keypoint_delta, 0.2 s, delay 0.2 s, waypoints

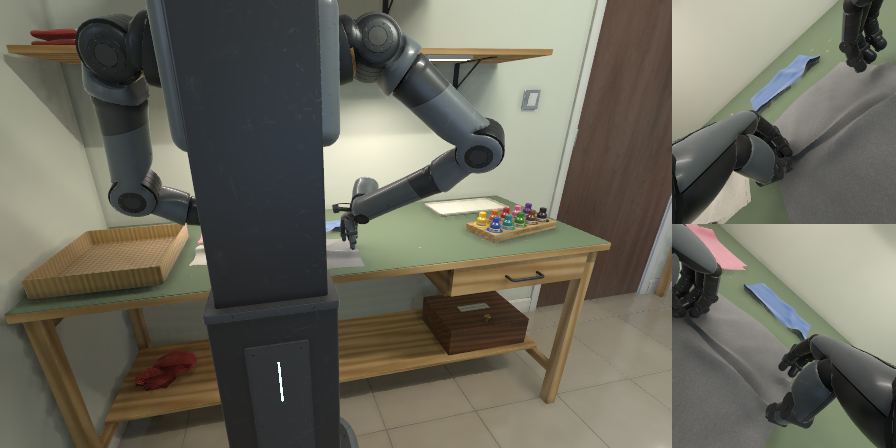R 37 449 1017, 0 100 0, -25 0 97, 51, tips 17 13 124, 27 80 125, 6 81 125, -16 81 121. L -150 472 989, 1 100 -1, 8 -1 -100, 0, tips 17 -44 122, 25 -60 124, 6 -55 124, -13 -53 121. Base. Camera 489, -1 36 93, 100 2 0

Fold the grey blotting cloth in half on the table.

R493504497507499497493499502t500498500i500502500m500502500r500502500 L500501500t503476488i499515494m500509495r500500500 B500500501
